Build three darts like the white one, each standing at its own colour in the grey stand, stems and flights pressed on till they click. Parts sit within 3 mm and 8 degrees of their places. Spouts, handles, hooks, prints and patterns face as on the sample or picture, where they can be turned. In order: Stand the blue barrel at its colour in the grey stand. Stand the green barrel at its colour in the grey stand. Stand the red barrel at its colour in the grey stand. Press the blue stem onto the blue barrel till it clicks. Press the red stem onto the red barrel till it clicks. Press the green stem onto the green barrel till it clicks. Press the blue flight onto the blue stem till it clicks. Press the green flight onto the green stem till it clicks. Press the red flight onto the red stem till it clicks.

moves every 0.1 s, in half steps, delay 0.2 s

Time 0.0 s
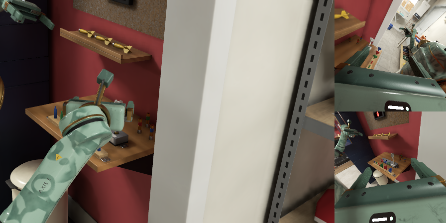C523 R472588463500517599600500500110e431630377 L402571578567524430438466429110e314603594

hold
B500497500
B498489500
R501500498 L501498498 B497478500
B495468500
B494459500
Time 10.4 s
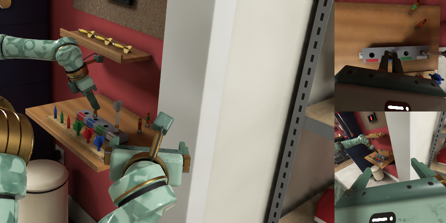C523 R499588418500517599600500499110e458630332 L453636565539590519546499411011e359589556

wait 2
L501500498
L503504499
L503506499
L504506500
L502506501
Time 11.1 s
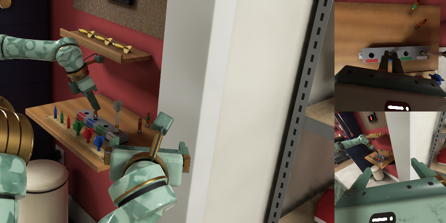C523 R499588418501517599600500499110e458630332 L454636565539590519546499411011e360589556

L500508500
L500510500
L500510500
L498510499
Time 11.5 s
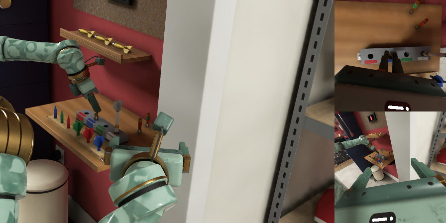C523 R499588418501517599600500499110e458630332 L454638565539590519546498411011e360590556

L498510499
L498510499
L500510500
L500510500
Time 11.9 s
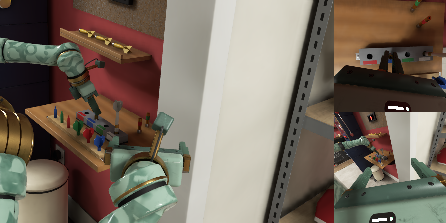C523 R499588418501517599600500499110e458630332 L454641565539590519546498411011e360591556

L500510500
L498508499
hold
hold
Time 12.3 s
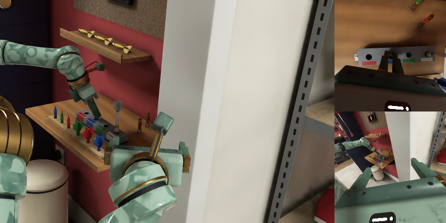C523 R499588418501517599600500499110e458630332 L454643565539590519546499411011e360592556

L500500500500500500514
hold
hold
hold
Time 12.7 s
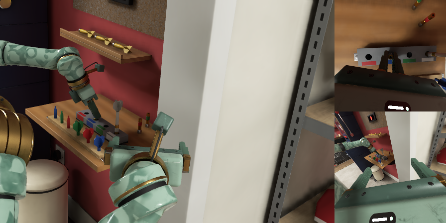C523 R499588418501517599600500499110e458630332 L454643565539590519546499411025e360592556

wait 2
L495482498
L494466495
L501458498502502495500
L514462504504504486500
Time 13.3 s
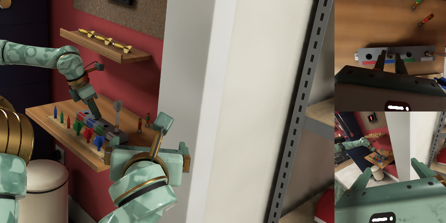C523 R499588418500517599600500499110e458630332 L454639565540590519546499411025e360591556

L532474506506506481500
L546486505509508476500
L555494505513510471500
L554502503512510468500
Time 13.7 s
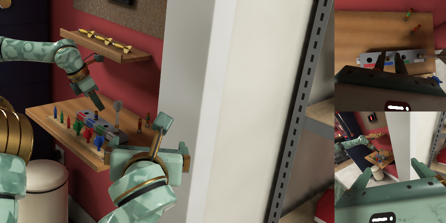C523 R499588418501517599600500499110e458630332 L460634566551583521542497409025e359591556

L554508503512510468500
L554512503513510466500
L556514502513510466500
L559514505512510468500
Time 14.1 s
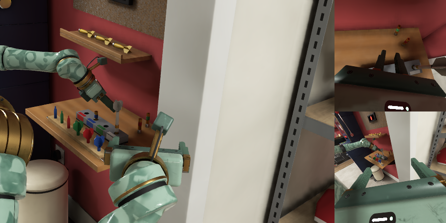C523 R499588418501517599600500499110e458630332 L471636567570568524535497406025e361598554

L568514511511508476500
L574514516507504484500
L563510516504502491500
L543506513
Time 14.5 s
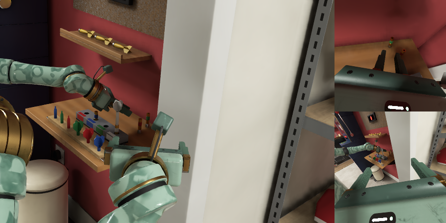C523 R499588418501517599600500499110e458630332 L485639569581553524530498404025e368606551

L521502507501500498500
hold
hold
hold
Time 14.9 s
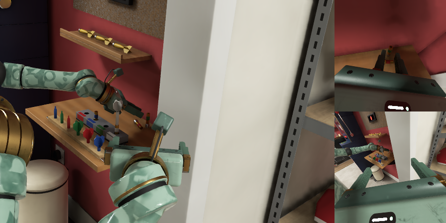C523 R499588418501517599600500499110e458630332 L491640571582551524529498404025e374607550

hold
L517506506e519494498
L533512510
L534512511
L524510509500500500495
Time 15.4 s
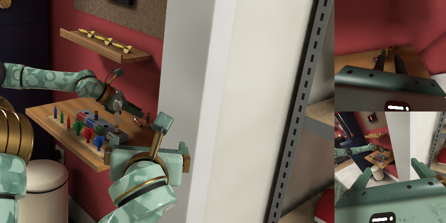C523 R499588418501517599600500499110e458630332 L494641572582551524529498404025e378607549

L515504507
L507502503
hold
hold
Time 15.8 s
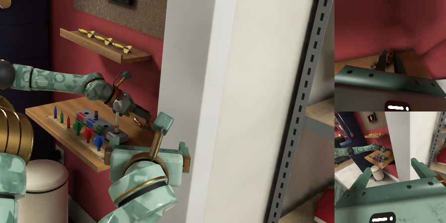C523 R499588418501517599600500499110e458630332 L498643574582551524529498404020e382607548

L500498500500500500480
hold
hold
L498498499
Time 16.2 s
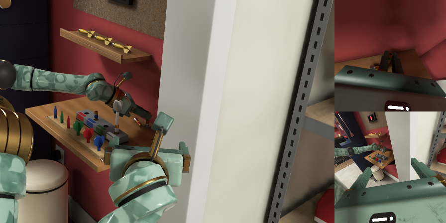C523 R499588418501517599600500499110e458630332 L498643574582551524529498404011e382607548

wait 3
L496490498
L489482495
L471482487
L449486477
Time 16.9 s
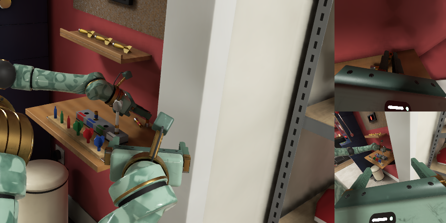C523 R499588418500517599600500499110e458630332 L497641573582551524529498404011e381607549

L428486470498504499500
L418482463498508499500
L416474457500514500500
L419468452500518500500e415460514
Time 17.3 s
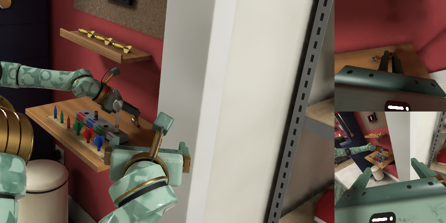C523 R499588418500517599600500500110e458630332 L482637566583551521526498403011e366606551

L425468448500520500500
L434476448499518502500
L453490459499512502500
L471500472498506499500
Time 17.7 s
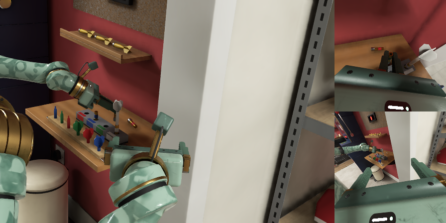C523 R499588418500517599600500500110e458630332 L468632557585551512515499401011e350599553

L487510485
L495514496
L498512499
hold
